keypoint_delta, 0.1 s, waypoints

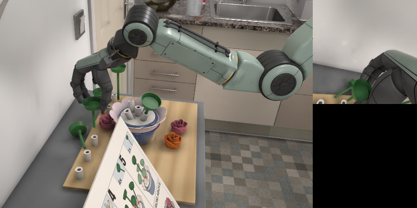R -146 443 723, -4 100 0, -83 -3 56, 48, tips 19 22 148, 31 90 150, 8 90 149, -13 52 68. Camera 603, 3 52 85, 100 -5 0

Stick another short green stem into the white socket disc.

R540443523473499498493496478t500510499i500494499m500496498r500500500
